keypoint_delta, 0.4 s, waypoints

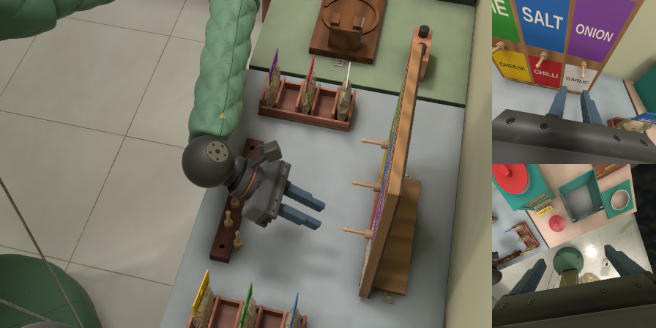R -149 723 172, 0 100 0, -43 0 -90, 110. L 112 1058 648, 87 44 -22, -25 0 -97, 27. Base. Camera 1950, 0 81 58, 100 1 0

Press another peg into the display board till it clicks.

R500500500 L481476538432586517432586517 B500500500
